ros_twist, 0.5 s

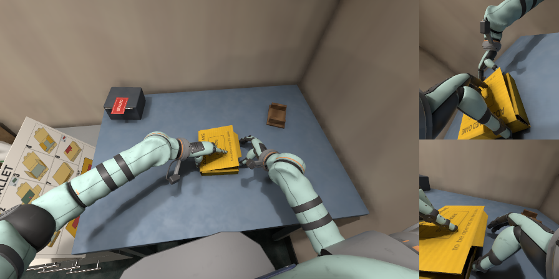R 413 -242 809, 35 46 -82, 88 -47 11, 71, tips 8 -3 104, 18 80 106, 3 81 105. L 407 -136 825, 3 -36 -93, -8 93 -36, 63, tips 12 13 102, 13 -88 104, 5 -37 62. Base. Head -17 50. Camera 113 -23 1390, 54 -19 -82, -29 -96 3

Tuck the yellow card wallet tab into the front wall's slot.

right_twist: {linear: {x: 0.000, y: 0.006, z: 0.001}, angular: {x: -0.01, y: -0.01, z: -0.01}}
right_gripper: {position: 0.072}
right_thumb: {thumb_x: 0.008, thumb_y: 0.002, thumb_z: 0.002}
right_index: {index_x: 0.000, index_y: 0.000, index_z: 0.000}
right_middle: {middle_x: 0.000, middle_y: 0.000, middle_z: 0.000}
left_twist: {linear: {x: 0.002, y: -0.001, z: -0.009}, angular: {x: 0.19, y: 0.00, z: -0.01}}
left_gripper: {position: 0.047}
left_thumb: {thumb_x: 0.003, thumb_y: -0.003, thumb_z: 0.001}
left_index: {index_x: 0.001, index_y: 0.003, index_z: -0.001}
left_middle: {middle_x: 0.000, middle_y: 0.000, middle_z: 0.000}
cmd_vel: {linear: {x: 0.000, y: 0.000}, angular: {z: 0.000}}
head: {pan: 0.00, tilt: 0.00}
